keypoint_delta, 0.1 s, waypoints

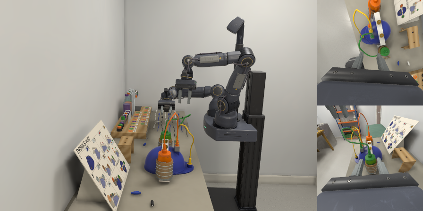R 54 413 1650, -5 31 -95, -100 0 5, 40. L 148 303 1481, -9 96 -26, -93 1 35, 40. Base. Camera 648, 0 22 98, 100 -2 0

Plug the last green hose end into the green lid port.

R501501499499499500499499500 L510460532501501499501500500 B500499500
